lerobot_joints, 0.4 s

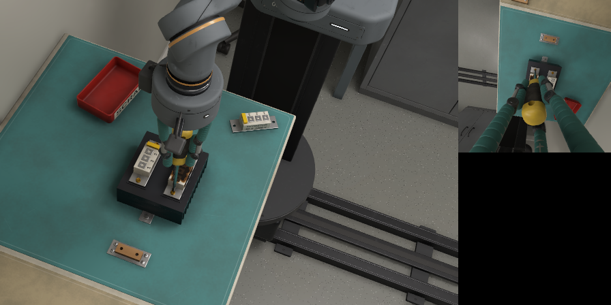R joints -8 24 25 99 -18 66 92, 566 -74 1040, -1 0 -100, 81 -59 -1, 28. Torso joints 813. Base. Camera 1113 77 1915, -55 -7 -83, -33 93 14
{"j1.pos": -8.1, "j2.pos": 23.5, "j3.pos": 24.8, "j4.pos": 99.0, "j5.pos": -18.1, "j6.pos": 66.5, "j7.pos": 92.4, "grip.pos": 22, "t1.pos": 812.8, "forward.pos": 0.0, "left.pos": 0.0, "turn_left.pos": 0.0}

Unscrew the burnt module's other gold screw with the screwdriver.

{"j1.pos": -12.8, "j2.pos": 29.6, "j3.pos": 26.3, "j4.pos": 97.6, "j5.pos": -18.4, "j6.pos": 66.4, "j7.pos": 123.1, "grip.pos": 15, "t1.pos": 812.9, "forward.pos": 0.0, "left.pos": -0.1, "turn_left.pos": 0.0}
